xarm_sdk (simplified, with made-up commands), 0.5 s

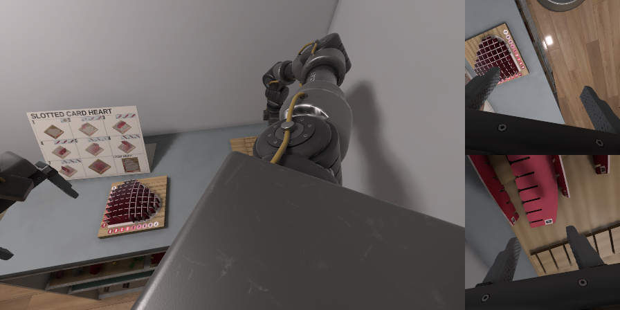R 207 -794 95, -2 -2 -100, -43 90 -1, 63. L 454 -56 394, 0 0 -100, 0 100 0, 110. Base. Head -66 49. Camera 82 -71 730, 27 -60 -75, -91 -41 0
right.set_servo_cartesian([206.5, -794.2, 94.8, -179.7, -1.5, -154.7])
right.set_gripper_position(487)
left.set_servo_cartesian([453.7, -56.1, 393.9, 179.9, -0.1, -180.0])
left.set_gripper_position(850)
base.move(0.0, 0.0, 0.0)
head.move(-65.5, 49.0)

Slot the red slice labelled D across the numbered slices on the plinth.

right.set_servo_cartesian([206.6, -793.4, 61.1, -180.2, -2.0, -154.7])
left.set_servo_cartesian([454.0, -56.0, 393.8, 180.0, -0.1, -180.0])
base.move(0.1, 0.0, 0.0)
